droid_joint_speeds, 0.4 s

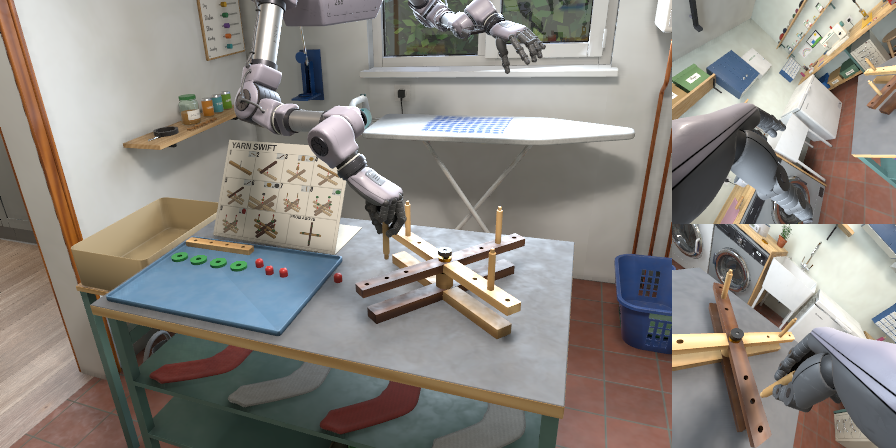R joints 3 28 91 41 -58 -23, 489 -405 210, 1 0 -100, 94 34 1, 6, tips 15 36 124, 21 56 125, 5 57 125, -12 43 56, -28 40 51. L joints -32 61 139 13 -36 27, 419 318 436, 42 2 -91, -80 47 -36, 96, tips 15 12 123, 26 -105 124, 5 -106 125, -16 -106 122, -40 -102 103. Torso joints 730. Base. Camera 1141 -1213 691, -64 65 -41, 73 68 -7

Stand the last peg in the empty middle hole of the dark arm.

[-0.03, -0.03, -0.07, 0.01, 0.08, -0.06, 1.00, 0.000, 0.000, 0.000, 0.000, 0.000, 0.000, 0.000, 0.000, 0.000, 0.000, 0.000, 0.000, 0.000, 0.000, 0.000, 0.00, 0.00, 0.00, 0.00, 0.00, 0.00, 0.00, 0.000, 0.000, 0.000, 0.000, 0.000, 0.000, 0.000, 0.000, 0.000, 0.000, 0.000, 0.000, 0.000, 0.000, 0.000, 0.000, 0.000, 0.000, 0.000]
